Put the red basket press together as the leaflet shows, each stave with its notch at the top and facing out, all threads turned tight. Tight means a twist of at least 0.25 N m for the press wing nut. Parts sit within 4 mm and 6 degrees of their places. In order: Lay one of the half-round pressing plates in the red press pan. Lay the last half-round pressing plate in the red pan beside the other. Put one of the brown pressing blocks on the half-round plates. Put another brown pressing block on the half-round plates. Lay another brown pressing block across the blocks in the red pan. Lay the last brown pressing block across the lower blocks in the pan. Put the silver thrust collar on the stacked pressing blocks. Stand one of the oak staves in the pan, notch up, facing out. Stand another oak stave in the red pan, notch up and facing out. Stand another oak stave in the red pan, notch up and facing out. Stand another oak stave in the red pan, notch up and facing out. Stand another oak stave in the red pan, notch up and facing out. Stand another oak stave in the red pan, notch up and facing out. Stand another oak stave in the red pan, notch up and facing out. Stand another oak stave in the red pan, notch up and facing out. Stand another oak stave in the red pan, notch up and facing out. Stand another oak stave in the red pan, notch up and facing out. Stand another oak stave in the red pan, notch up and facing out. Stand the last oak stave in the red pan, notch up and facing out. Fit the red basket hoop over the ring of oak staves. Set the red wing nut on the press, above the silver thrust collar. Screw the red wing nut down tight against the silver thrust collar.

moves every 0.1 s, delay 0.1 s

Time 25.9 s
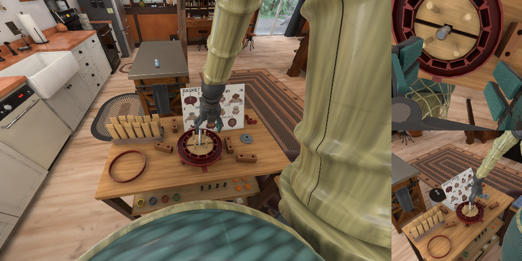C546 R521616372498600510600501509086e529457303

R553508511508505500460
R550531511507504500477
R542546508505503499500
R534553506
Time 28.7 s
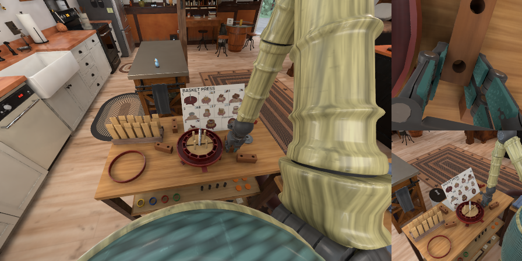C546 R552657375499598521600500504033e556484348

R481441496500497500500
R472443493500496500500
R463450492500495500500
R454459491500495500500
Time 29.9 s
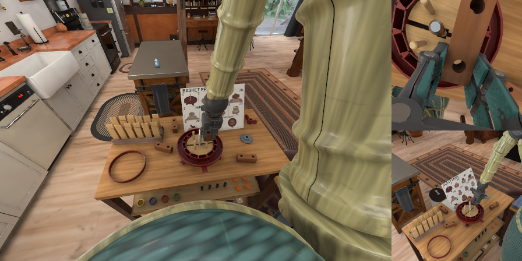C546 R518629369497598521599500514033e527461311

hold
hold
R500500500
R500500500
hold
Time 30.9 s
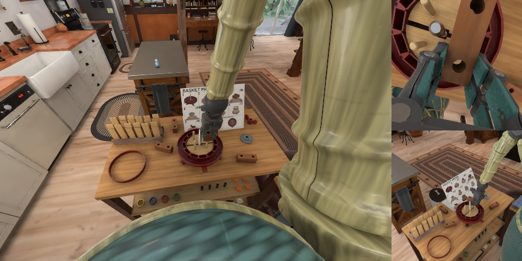C546 R518630369496598520599501514033e528461313

R500504500
R500504500
R500504500
R499505500
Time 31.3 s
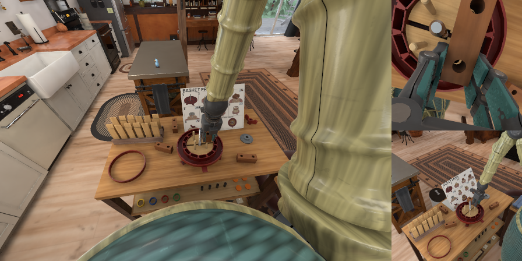C546 R518632369496598520599501514033e527463315

R499504499
hold
hold
hold
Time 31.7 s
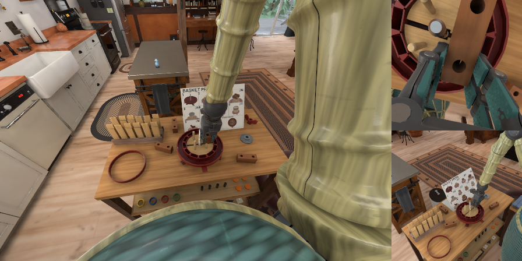C546 R517633369496598520599501514033e527463316

hold
R500506500
R500514500
R500521501
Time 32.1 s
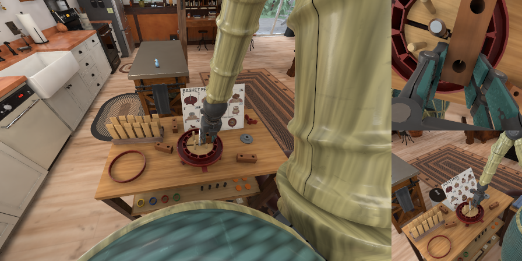C546 R517635369496598520599501514033e527465320

R500525500
R500522500
R499518500
R499513499
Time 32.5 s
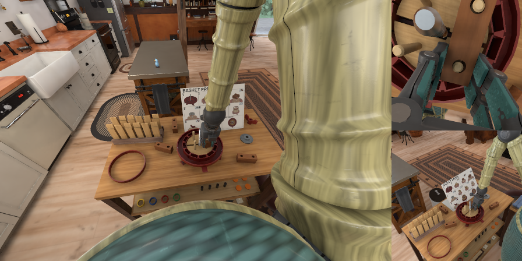C546 R518645369496598520599501514033e525472330

R500510499
R500507500
R500506500
R499504500
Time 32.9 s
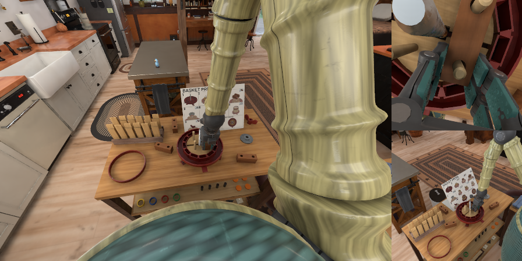C546 R518649369496598520599501514033e525475334

hold
hold
hold
R500500500500500501512
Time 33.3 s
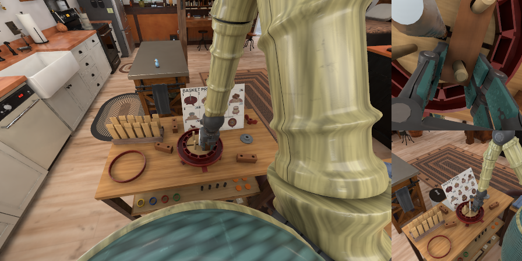C546 R517650369496598521599501514033e525475334

hold
hold
hold
R500498499
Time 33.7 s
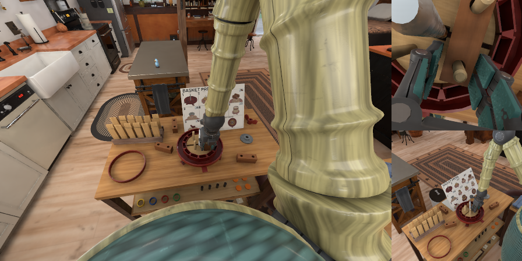C546 R517650369496598521599501514045e526475335

R500491499
R501482500
R504466499
R509454498500502499512
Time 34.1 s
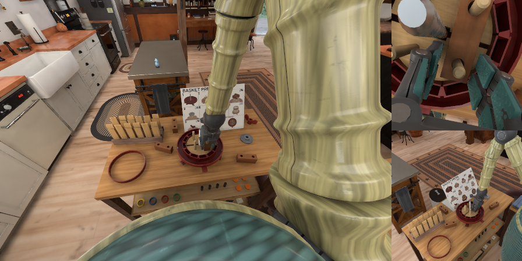C546 R518644369496598521599502514045e528469326

R517459497500511499500
R523473497500521500500
R526487500499531500500
R527497501499538500500
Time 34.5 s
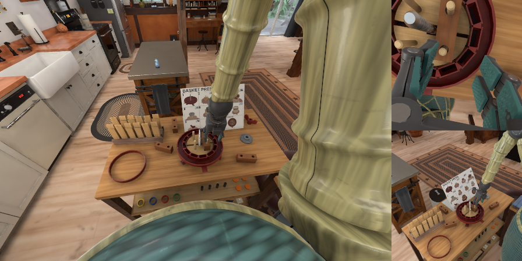C546 R526629368500598521600502492057e525461311

R528504500499540499500
R531509498499541499500
R534512497500541499500
R536515496500540499500
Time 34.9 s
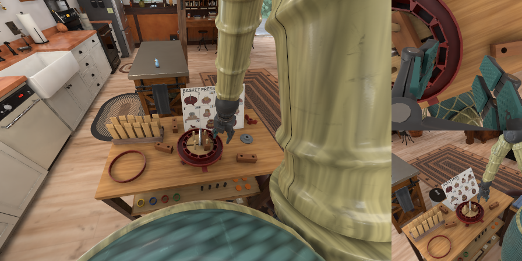C546 R541632367513598515572501431057e512466313

R534516495500540499500e471523522
R531516494500540499500e470526523
R527516492499541500500e470529524
R524518491499538500500
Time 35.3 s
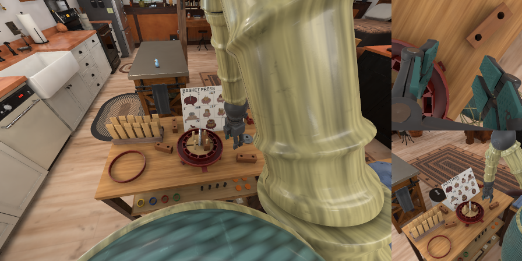C546 R555639364519598504519500402057e502476323

R524526492500527499500
R523533493500514499500
R516530496500506500500
R507522498
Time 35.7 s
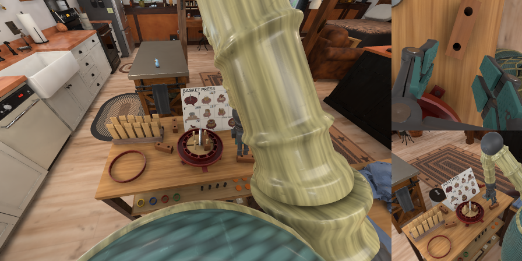C546 R563650361520598498492499400057e509484339

R501510499
hold
hold
R500500500
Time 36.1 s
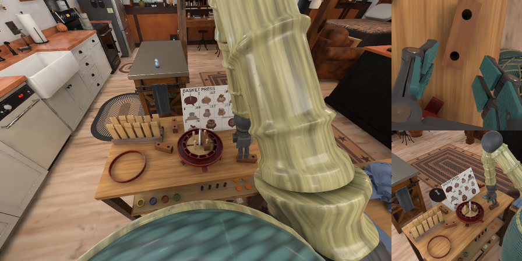C546 R564654362520598498492500400057e513485342

R500502500
R499509501500500499500
R499518502500500498500
R500527502
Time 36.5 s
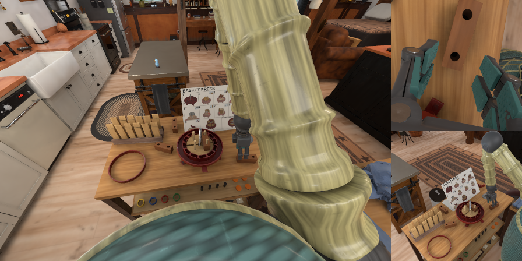C546 R564657362521598498492500400057e513489346

R501530501
R501523501
R500513500
R498505499
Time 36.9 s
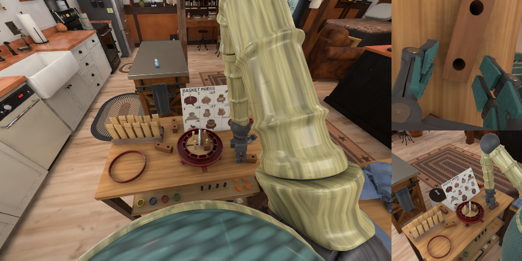C546 R564668362522598498492499400057e522495354

hold
hold
hold
hold
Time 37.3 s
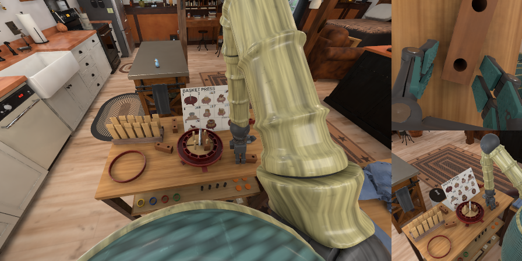C546 R564668362522598498492500400057e523495355

R500499499e506498500
Re506498500
hold
hold
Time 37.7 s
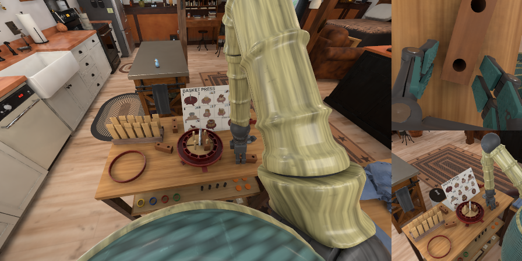C546 R564668362521598498492500400057e525495355

hold
hold
hold
hold
